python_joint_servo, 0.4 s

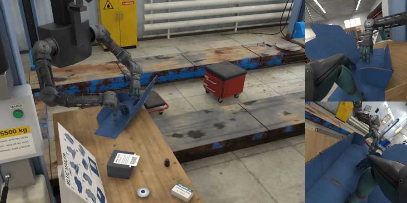R joints 45 31 -48 79 86 -79 -74, 551 -125 835, 7 3 -100, -22 98 2, 96, tips 16 -8 123, 21 106 124, 4 107 125, -12 107 122. L joints 12 39 -31 113 59 -44 2, 484 75 858, 2 -47 -88, -79 53 -30, 96, tips 15 12 123, 21 -106 124, 4 -106 125, -12 -108 122. Torso joints 336. Base. Camera 1614 -1296 1879, -49 71 -51, 82 57 1
right.servo_j([0.792, 0.537, -0.844, 1.371, 1.492, -1.374, -1.296])
right.gripper.move(0.096)
right.move_thumb(0.016, -0.008, 0.123)
right.move_index(0.021, 0.106, 0.124)
right.move_middle(0.004, 0.107, 0.125)
right.move_ring(-0.012, 0.107, 0.122)
left.servo_j([0.207, 0.675, -0.547, 1.976, 1.031, -0.774, 0.043])
left.gripper.move(0.096)
left.move_thumb(0.015, 0.012, 0.123)
left.move_index(0.021, -0.106, 0.124)
left.move_middle(0.004, -0.106, 0.125)
left.move_ring(-0.012, -0.108, 0.122)
torso.move(0.336)
base.move(0.000, 0.000, 0.000)

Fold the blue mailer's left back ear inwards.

right.servo_j([0.789, 0.533, -0.870, 1.371, 1.461, -1.375, -1.283])
right.gripper.move(0.095)
right.move_thumb(0.015, -0.008, 0.123)
right.move_index(0.021, 0.105, 0.124)
right.move_middle(0.006, 0.108, 0.127)
left.servo_j([0.073, 0.876, -0.429, 2.160, 1.164, -0.755, 0.038])
left.move_index(0.021, -0.105, 0.124)
left.move_middle(0.004, -0.107, 0.125)
left.move_ring(-0.012, -0.108, 0.121)
torso.move(0.335)
